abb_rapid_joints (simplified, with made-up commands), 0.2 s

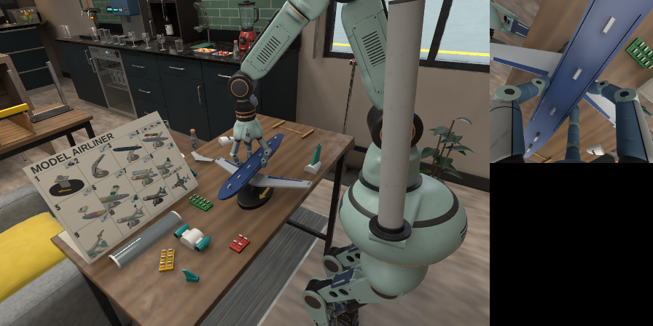R joints -23 12 121 -2 43 17, 332 153 131, -8 1 -100, 99 11 -7, 56, tips 0 -44 147, 25 20 145, -25 20 145. Torso joints 261. Base. Camera -136 785 631, 52 -66 -54, -81 -59 -5
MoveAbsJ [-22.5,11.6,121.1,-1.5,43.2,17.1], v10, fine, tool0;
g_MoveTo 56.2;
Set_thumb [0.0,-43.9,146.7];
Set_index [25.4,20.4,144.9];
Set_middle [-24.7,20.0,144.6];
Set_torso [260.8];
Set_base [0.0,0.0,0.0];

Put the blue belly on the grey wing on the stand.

MoveAbsJ [-23.4,12.8,121.4,-1.6,41.7,18.1], v80, fine, tool0;
g_MoveTo 41.8;
Set_thumb [0.0,-27.0,143.5];
Set_index [17.7,10.4,141.7];
Set_middle [-17.3,9.7,141.4];
